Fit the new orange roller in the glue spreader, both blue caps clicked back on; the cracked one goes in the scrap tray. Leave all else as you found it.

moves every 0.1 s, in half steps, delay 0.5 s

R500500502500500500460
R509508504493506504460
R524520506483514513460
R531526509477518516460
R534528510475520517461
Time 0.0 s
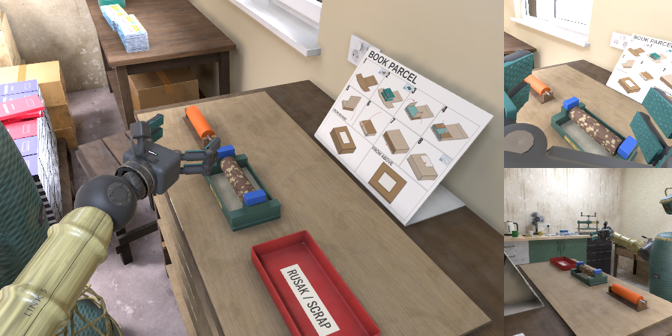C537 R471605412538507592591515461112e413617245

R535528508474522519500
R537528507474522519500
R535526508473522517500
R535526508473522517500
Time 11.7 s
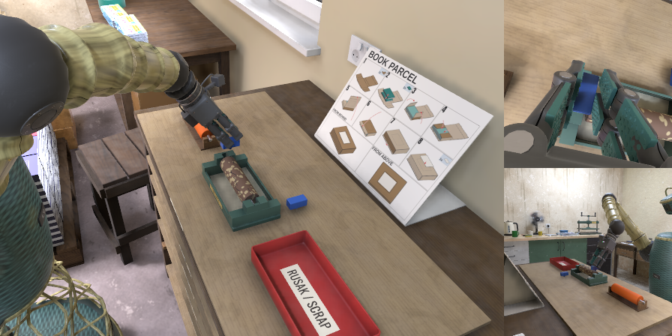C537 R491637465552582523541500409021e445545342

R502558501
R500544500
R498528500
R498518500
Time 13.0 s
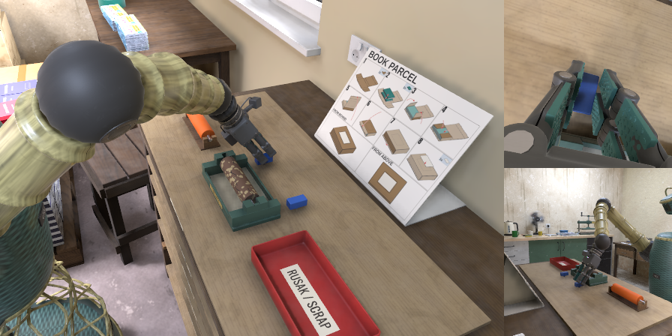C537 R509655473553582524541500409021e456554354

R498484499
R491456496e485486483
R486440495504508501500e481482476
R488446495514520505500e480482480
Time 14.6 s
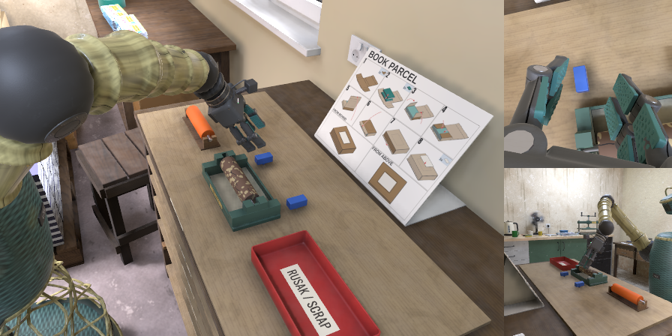C537 R501637464552582524497530405054e445546339

R482498463519530510500e484500461
R480500464519532510500e482498463
R480500464519532510500
R478502464519530510500
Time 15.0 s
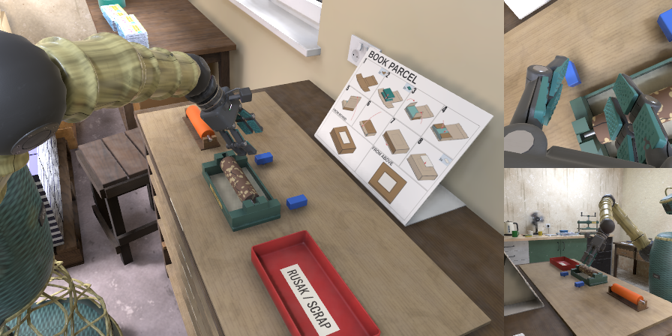C537 R498635456552582524473543414054e441544331

R479506466519530510500
R479510466519532510500
R476516471519530510500e487502474
R477518475518530508500e490504478
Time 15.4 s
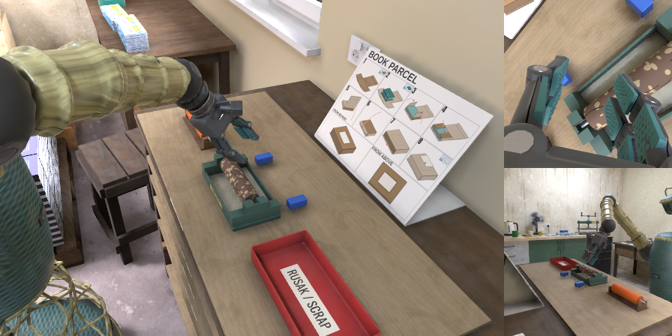C537 R494635447552582524451552430054e437544323

R480520480514524507500e493502487
R482520488507512504500
R488514495
hold
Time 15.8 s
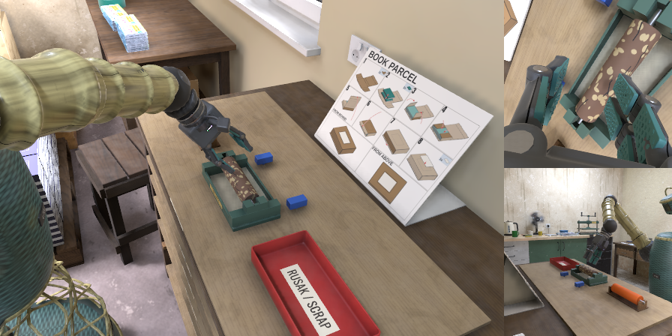C537 R489637440552582524433557451054e433543317

hold
hold
hold
R513522511
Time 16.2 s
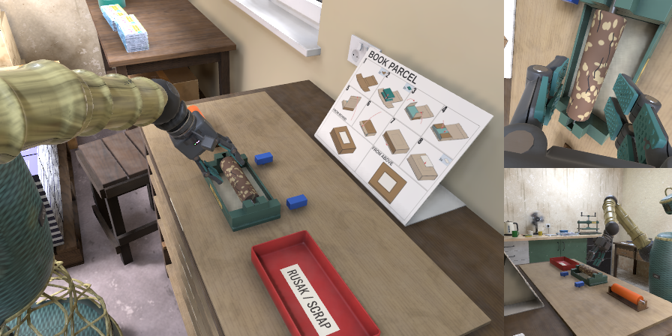C537 R485641436552582524426558466054e432544315

R528544520
R533552523
R529544515e535514530
R521530509e528514520
R514522507e520510513
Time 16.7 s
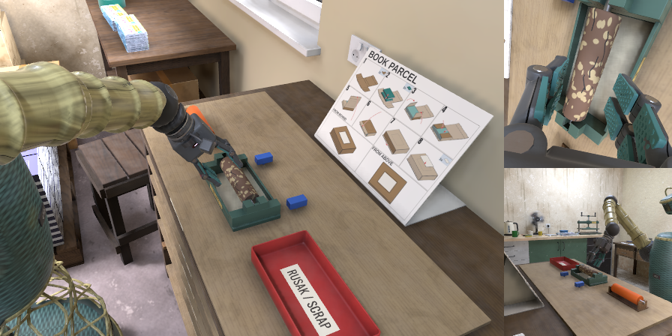C537 R485641436552582524426557466054e433544316

R505512505e508504508
Re503502503
hold
hold
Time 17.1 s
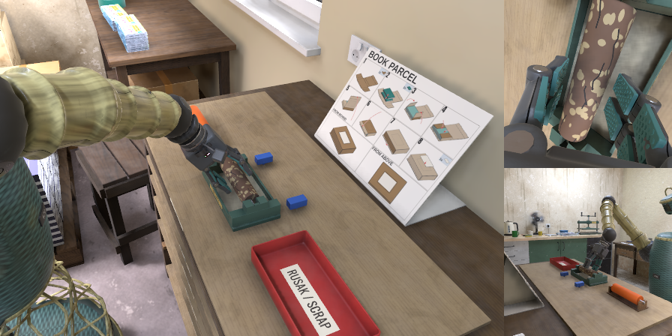C537 R491652440552582524425557466054e440546323

R500500500500500500480
hold
hold
R500498500
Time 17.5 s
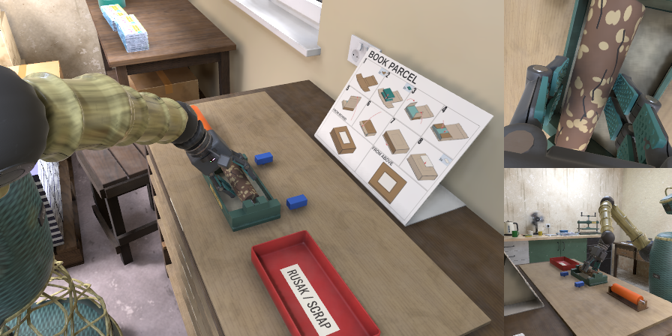C537 R493654441552582524426557466054e442547324

R500494500
R500478500
R500456500500500500490
R503428495e470488473
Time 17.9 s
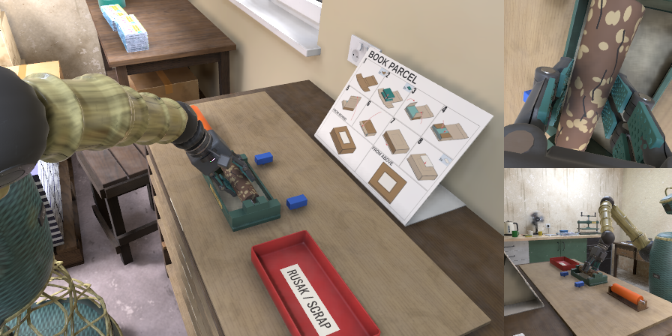C537 R493654441552582524425557466041e442547324

R508416483e466492457
R521434453e471508437
R537464427e481526418
R545492410e488540412
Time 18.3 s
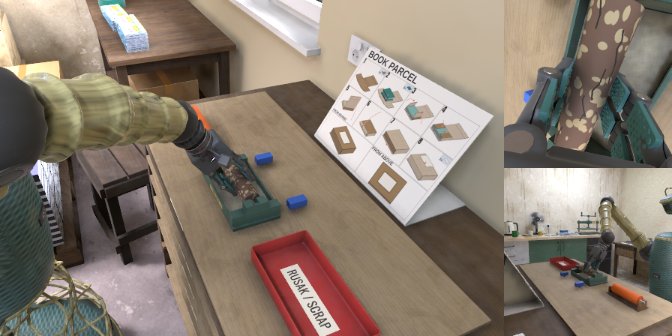C537 R493651441551582524425557466041e440546323

R546506408e489546416
R545510408500502498500e488548421
R546510408e486550423
R546512408e485550425
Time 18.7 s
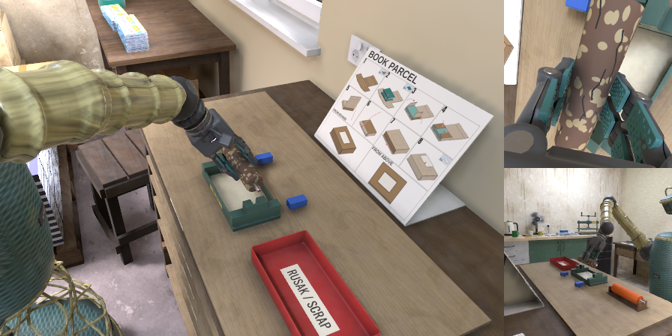C537 R496637434552582524425557466041e434548309

R546512408e484552430
R545510410e483554432
R545510410e481556435
R545510408e480556439
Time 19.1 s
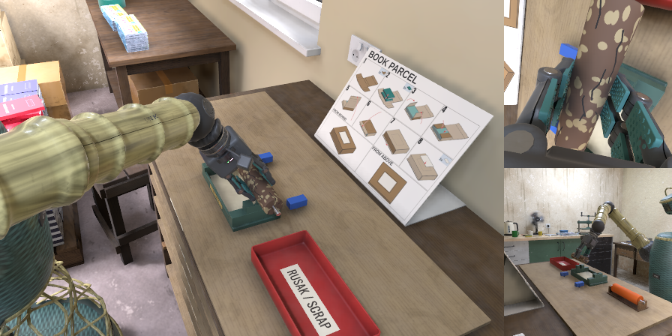C537 R506638414552582524426557466041e431558291

R545510410e481556443
R546510412e481554449
R541510417e482550455
R533506434e485540467
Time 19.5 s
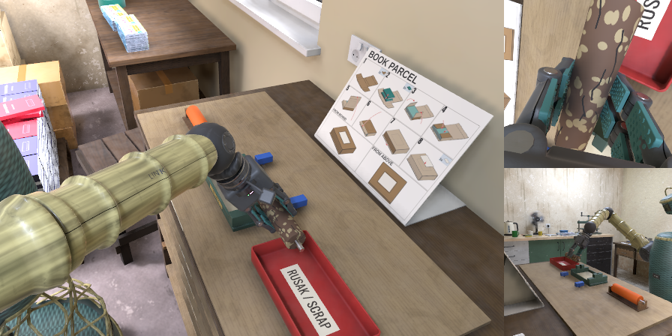C537 R517641394552582524426558466041e428570276

R523502453
R511500479
hold
R499496502
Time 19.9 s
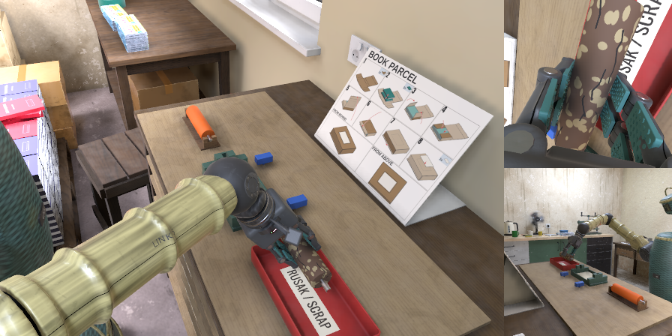C537 R527644375552582524426558466041e424583264

hold
hold
R498496500
hold
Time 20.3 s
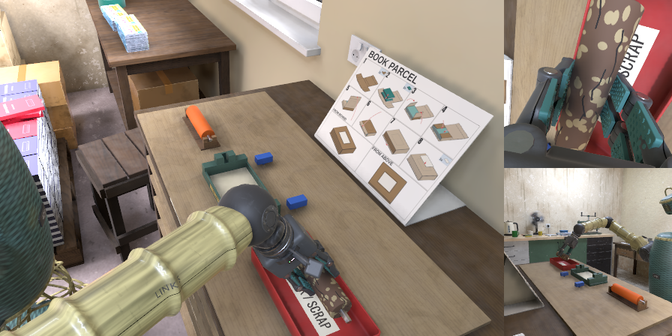C537 R531645366552582524426558466041e422586261

R497494503
hold
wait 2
R500514500494500510500
R500532500489500521500
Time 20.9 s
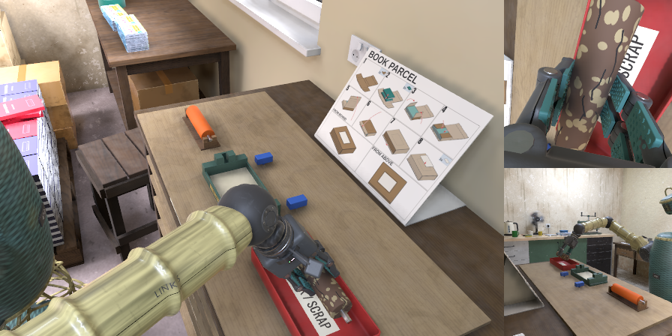C537 R531645366553582524426558466041e422586261

R500540502487500528500
R500538502487500528500
R499534502488500526500
R499530502491500521500e533490533
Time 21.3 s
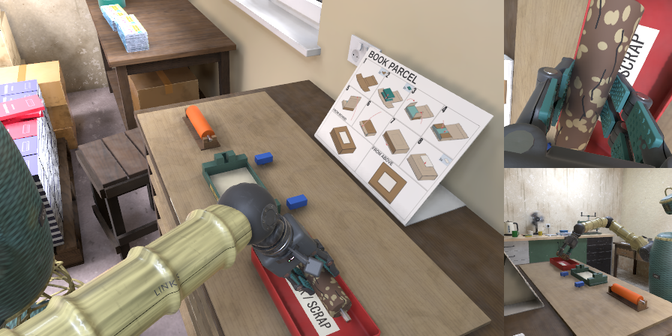C537 R531646366550583523424555466041e423585263

R500520500495500512500e523502517
R500512500497500505500
R498506500
hold
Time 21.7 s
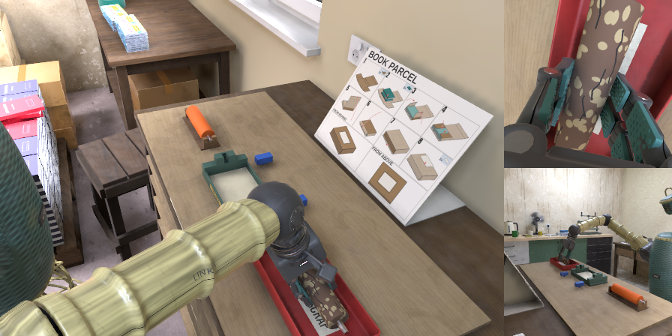C537 R531655366532594515415535461041e431579272

hold
R500504502498500500511
R500500502
R500498502
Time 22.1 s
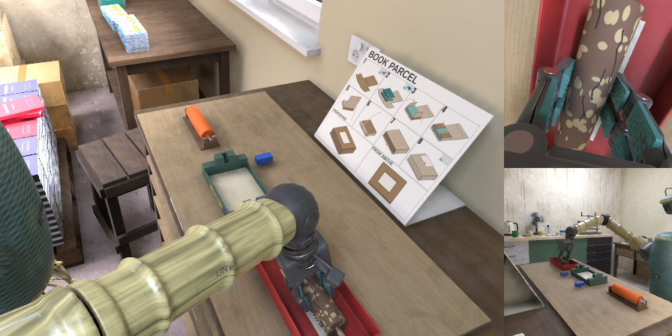C537 R531658366526596512413529461041e434579274

R498492500
R496466499
R492434500501500498500
R488408503e474480494
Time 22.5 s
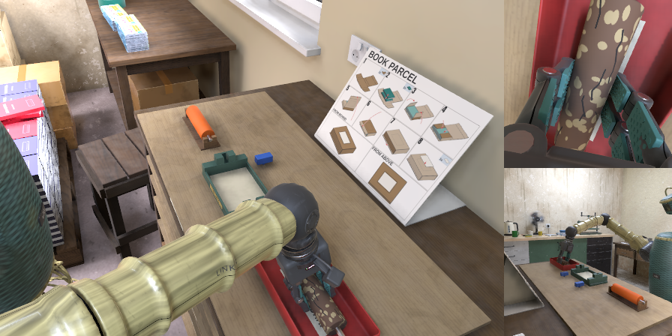C537 R532658367526596512413529460053e434579275

R483402513501500498500e475476498
R470424545501500496500e485466514
R456452577501500496500e495458530
R449480598501500496500e504456540
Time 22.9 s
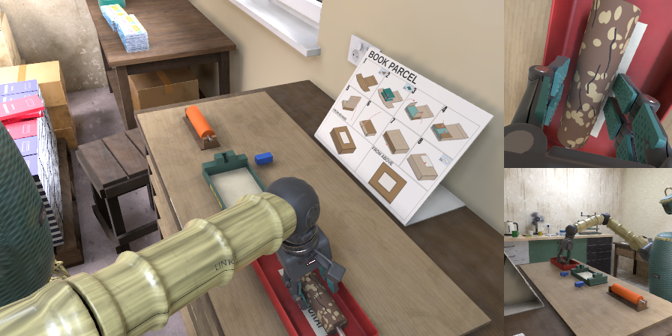C537 R531651366527596512413530461052e432577274

R448494602503500495500e508456546
R447500600503500495500e509456551
R445500601503500495500e510456555
R446500603e512456561
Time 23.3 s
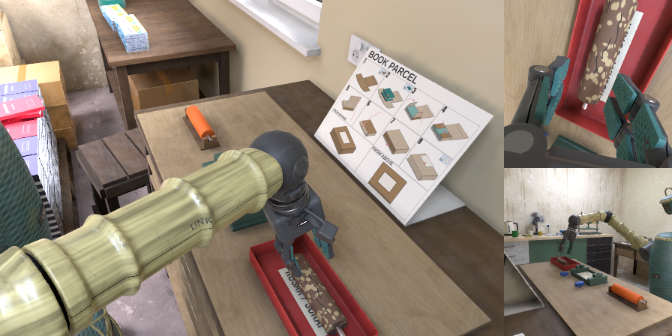C537 R525635375530595513414532461052e428570277

R448500602503500497500e511454565
R448500602503500495500e510454570
R446500603503498495500e507456575
R446500603503498495500e506458579
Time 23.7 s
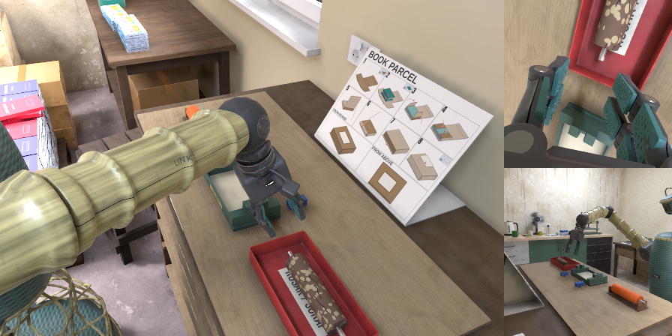C537 R513634396533593514415536462052e430560288

R447502600503500497500e504458581
R447504600503500497500e503458586
R445506601503500495500e500460589
R445506601503500495500
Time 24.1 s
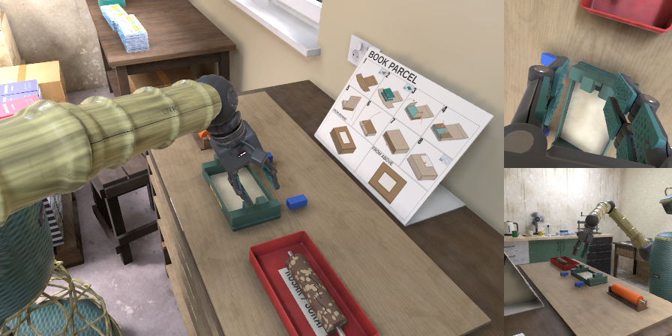C537 R502635418536592515416539462052e432550304

R445506599503498497500
R445508599503498497500e491470595
R445510599505500495500e490474598
R445510599503500495500e487476600
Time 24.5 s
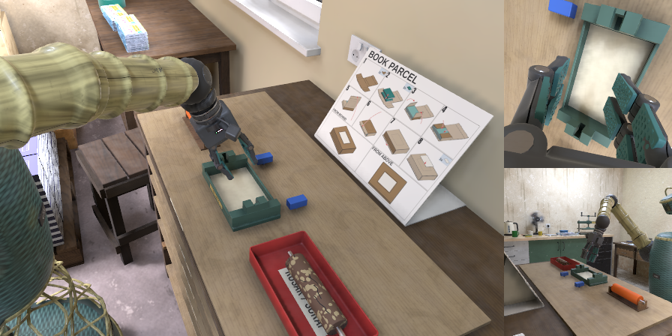C537 R490636440539591517417542463052e432540323

R445508599503500495500e481478602
R445508599503500495500e478482601
R445508599503498497500
R446508596503498497500
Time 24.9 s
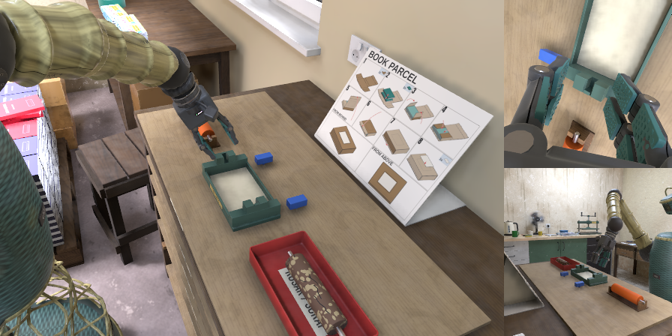C537 R478638461542589518419546464052e430533344

R451508589503500495500e470492592
R457506573e478496574
R468504554501500498500e485500553
R482502536e490500534
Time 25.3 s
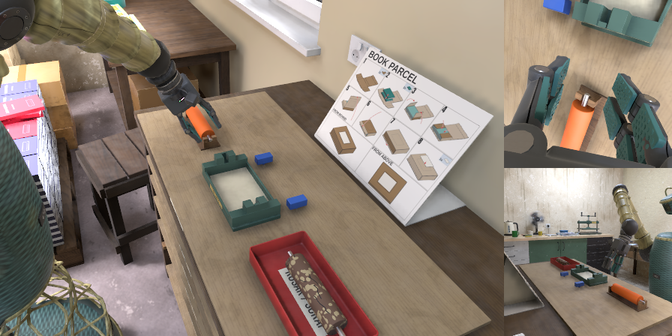C537 R466640482545587520420549464052e426529367

R488502524502498500500
hold
R499500502
hold
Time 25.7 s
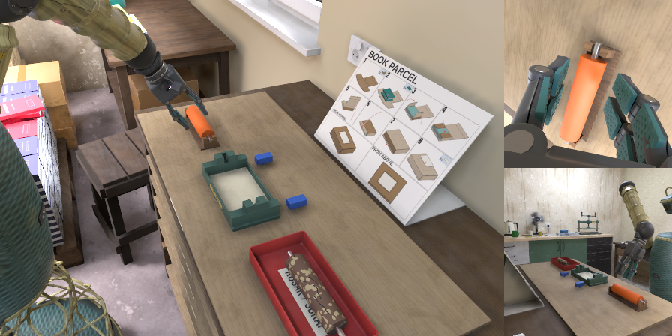C537 R457642498547586520422551465052e421528384

hold
hold
hold
R500502498
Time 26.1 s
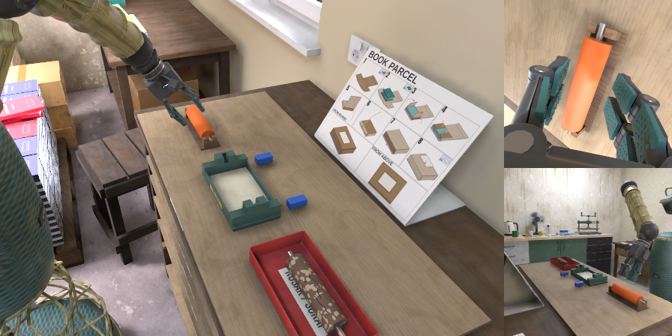C537 R456642501547586521422552465052e420528387

R501502498
hold
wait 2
R494508524
R489520546
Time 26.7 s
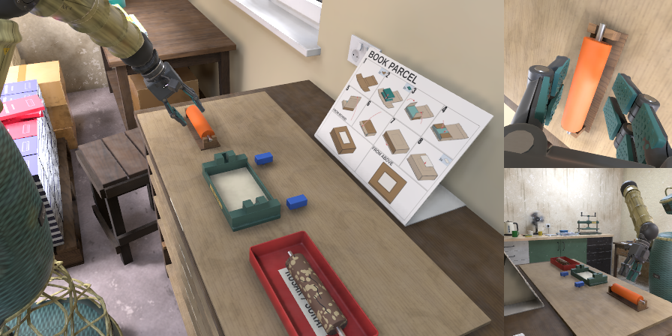C537 R456642501547586521422552465052e420528387

R499540554
R515554544e515528560
R523552527e522528544
R522542515
R515528509
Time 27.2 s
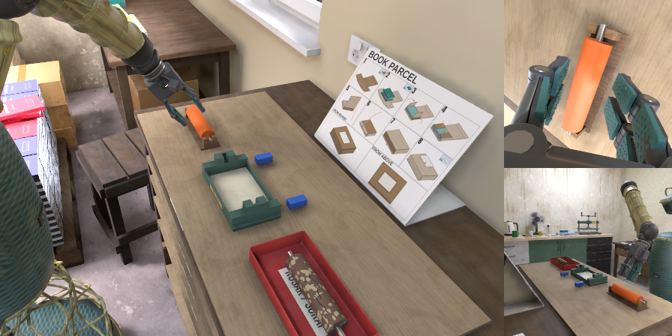C537 R455643504547586521422551465052e420530392

R512518505
hold
hold
hold
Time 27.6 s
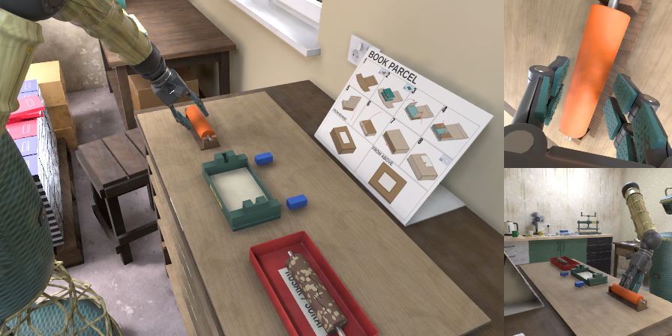C537 R458654512547586521422551465052e423535402

R500500500
R500502500500500500482
hold
hold
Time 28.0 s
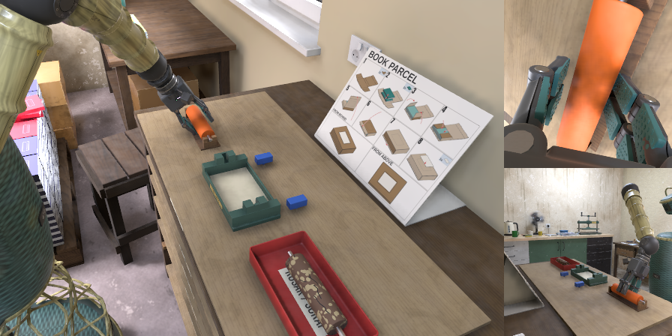C537 R460657513547586521422551465052e424536404

hold
R500496500
R500476500
R501452498500500500490
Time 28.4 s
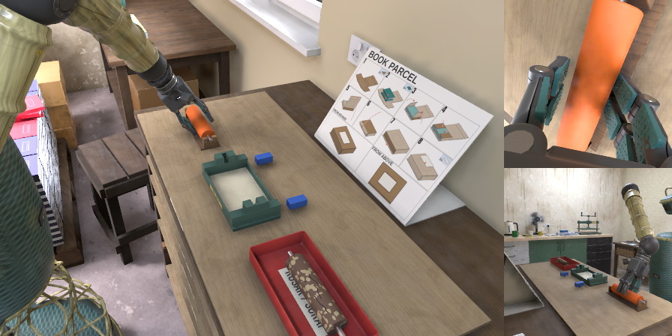C537 R460657513547586521422552465041e424536404

R505426486e500482452
R511414470501500498500e502478434
R524434442e504478418
R536464416501500498500e506482412
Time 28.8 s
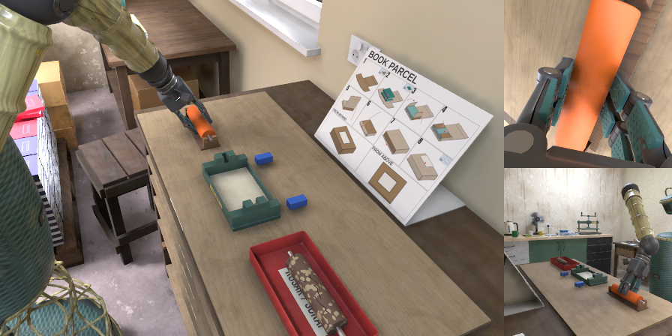C537 R461656513547586521422551465041e424536403

R544488404e508486409
R544498400501500498500e508490411
R543502400e507494414
R544502400500502498500e505498414
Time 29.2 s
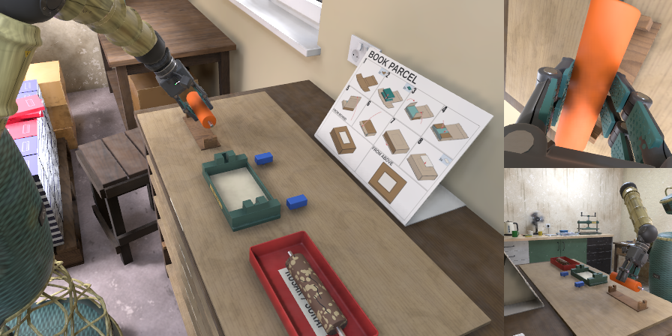C537 R463641506548585522422552465041e424531390

R544502398500502498500e504502412
R544502400499500496500e504504410
R543500400e503506408
R543500402501500498500e501510409
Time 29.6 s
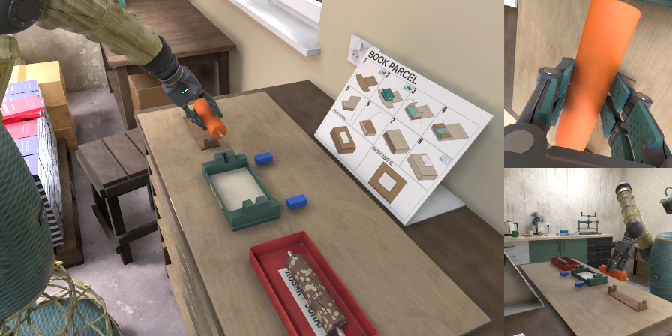C537 R473640486549584523423554465041e426529370

R542502405e498512412
R537502412500500498500e498516420
R528500433e499514438
R519498454500502498500e497510457
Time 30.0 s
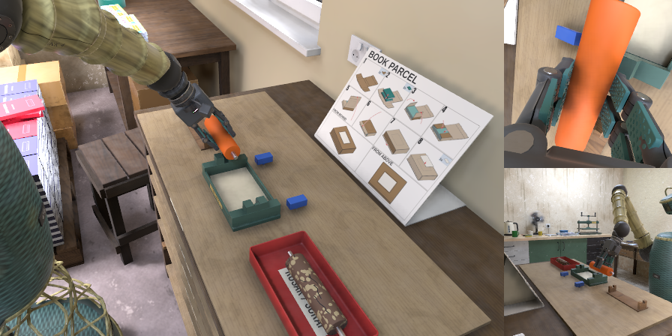C537 R483640464550583523424555465041e427530350

R513498470
R510498481
R504498491
hold
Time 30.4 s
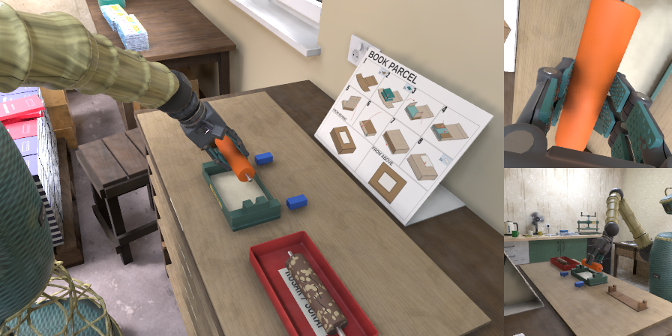C537 R491641445551583524425556466041e427533333

hold
hold
hold
hold
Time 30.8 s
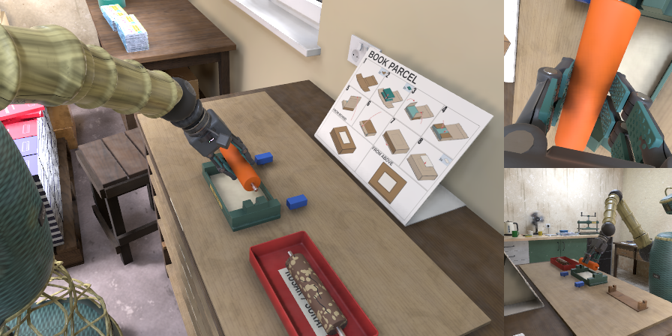C537 R493641441552582524425557466041e427534328

hold
R498496500
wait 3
R500514498493500496500
R500528494488500493500
R500532498490500494500
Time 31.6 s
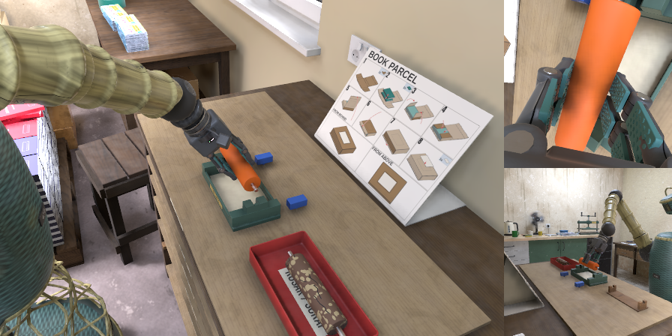C537 R493641441552582523425557466041e426534329

R498526499
R497518503
R496512509e511504510
R496514509502500500500
R497520505505500503500
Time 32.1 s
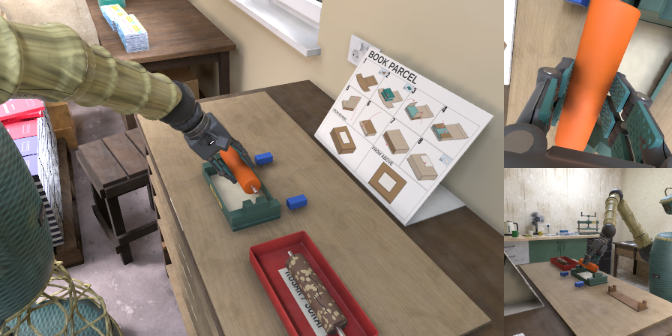C537 R493645440554582519427557463041e426532335

R499524502505498503500
R500518500507498504500
R500514500
R500504502
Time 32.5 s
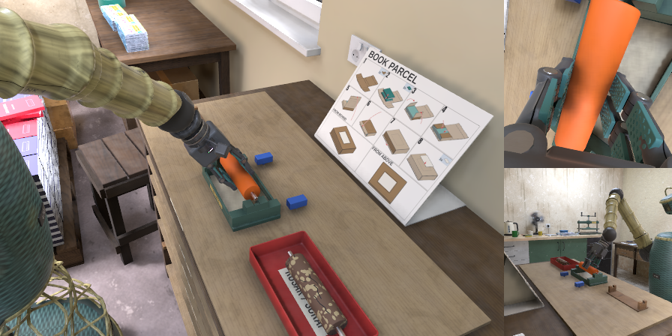C537 R493649440554582519427557463041e428533336

hold
hold
R500502502500500500513
R500500502
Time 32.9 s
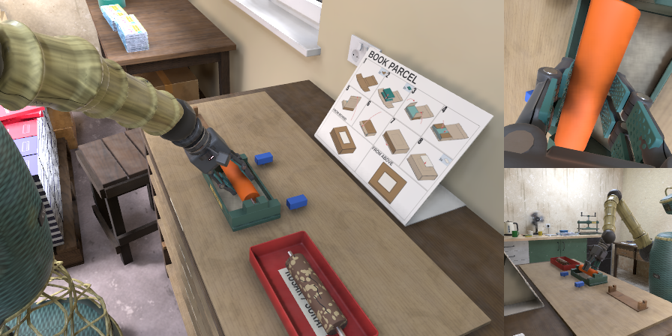C537 R493653440552582523425557466041e431535334

hold
R498494500
R491470496
R482444492500498500500e469492460
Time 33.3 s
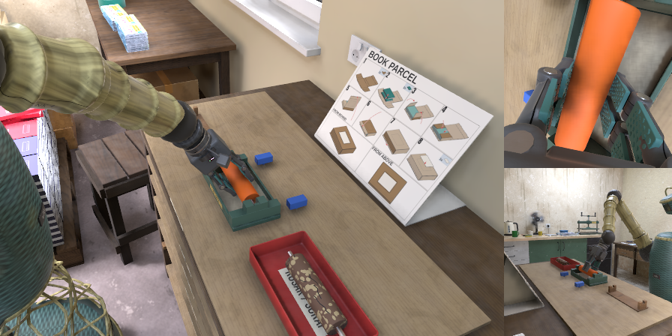C537 R492653440552582523425557466042e431535334

R479440491493488498500
R483452492486476493500
R492460494481470490500
R499460494479468491500
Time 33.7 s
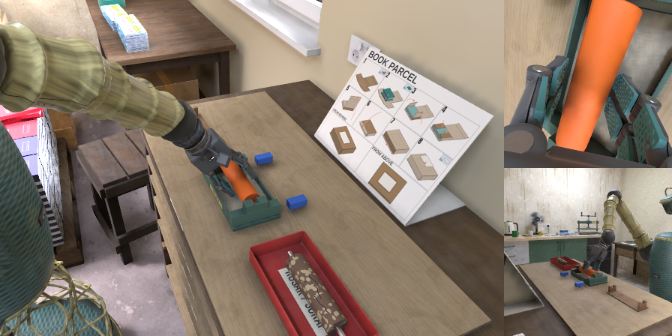C537 R492651440552582523425557466054e429535333

R514468490479468491500e505514470
R529478491479470491500e518520473
R539488492480470493500e522520482
R540492494481468490500e522518488
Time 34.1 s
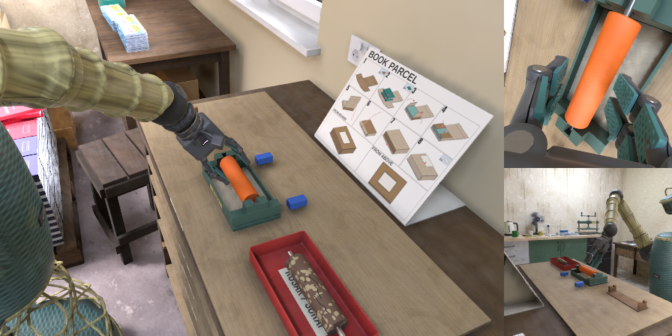C537 R489640439552582524434557450054e423534325

R540496496481468490500e524520490
R542500493479470491500e525520492
R542502493479470491500
R540504494481470490500
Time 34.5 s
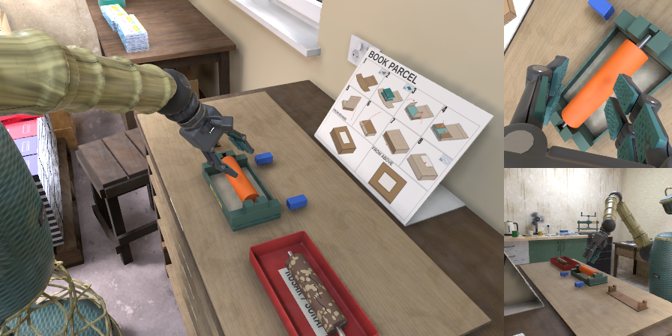C537 R494635437552582524452551429054e426537320

R540506494481468490500
R540508494481468490500
R540510494481470490500
R539510492481470490500e525522494
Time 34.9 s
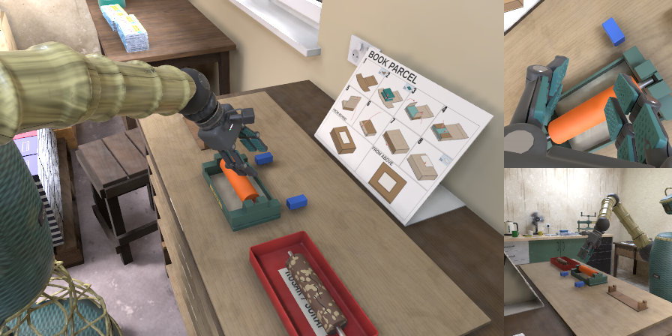C537 R503634435552582523474541413054e431541318

R539512492479470491500e525524494
R537516492479468491500e524522496
R537516492481468490500e522520496
R535516491481470490500e520518497
